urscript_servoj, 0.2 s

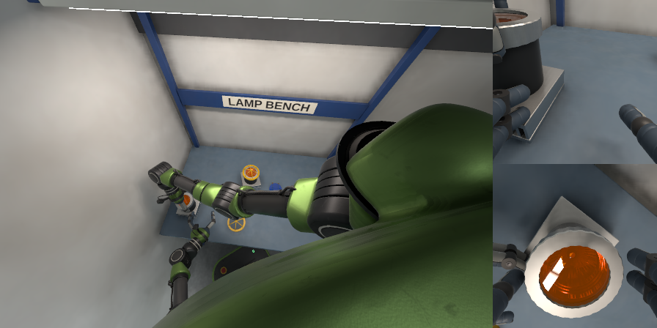R joints -35 34 51 20 -114 36, 506 111 118, 9 0 -100, 100 4 9, 99, tips 0 -58 145, 12 57 146, -12 58 146. L joints -6 -22 80 92 -56 -17, 413 55 54, 87 -38 -32, -41 -91 -4, 86, tips 0 52 146, 12 -51 146, -12 -51 147. Torso joints 781. Base. Camera 92 -32 953, 46 -26 -85, -49 -87 0
servoj([-0.6115, 0.5992, 0.8841, 0.3448, -1.9925, 0.6285]) # right
rq_move(56) # right
set_thumb([0.000, -0.058, 0.145]) # right
set_index([0.012, 0.057, 0.146]) # right
set_middle([-0.012, 0.058, 0.146]) # right
servoj([-0.1048, -0.3778, 1.3970, 1.6007, -0.9763, -0.2986]) # left
rq_move(82) # left
set_thumb([0.000, 0.052, 0.146]) # left
set_index([0.012, -0.051, 0.146]) # left
set_middle([-0.012, -0.051, 0.147]) # left
set_torso([0.781])
set_base([0.000, 0.000, 0.0000])

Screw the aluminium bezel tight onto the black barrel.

servoj([-0.6090, 0.6018, 0.8794, 0.3441, -1.9906, 0.6265]) # right
rq_move(55) # right
set_index([0.012, 0.058, 0.146]) # right
set_middle([-0.012, 0.057, 0.146]) # right
servoj([-0.1041, -0.3787, 1.3788, 1.6185, -0.9868, -0.2789]) # left
rq_move(111) # left
set_thumb([0.000, 0.052, 0.145]) # left
set_middle([-0.012, -0.037, 0.146]) # left
set_base([0.000, 0.000, -0.0001])
